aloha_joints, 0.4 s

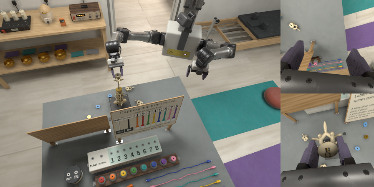R joints 126 46 -102 56 -65 72 -15, 674 -412 394, 63 31 -71, 43 -90 -1, 42. L joints 129 12 -100 56 -57 109 -133, 560 80 393, 0 0 -100, 0 100 0, 94. Torso joints 336. Base. Camera 1340 -191 1258, -54 -5 -84, -18 98 5
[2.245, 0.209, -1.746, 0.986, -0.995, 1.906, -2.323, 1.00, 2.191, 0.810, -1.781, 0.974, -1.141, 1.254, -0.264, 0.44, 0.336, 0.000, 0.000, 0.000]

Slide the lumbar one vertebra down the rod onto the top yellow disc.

[2.245, 0.209, -1.746, 0.986, -0.995, 1.906, -2.322, 1.00, 2.185, 0.820, -1.782, 0.993, -1.145, 1.243, -0.258, 0.32, 0.336, 0.000, 0.000, 0.000]
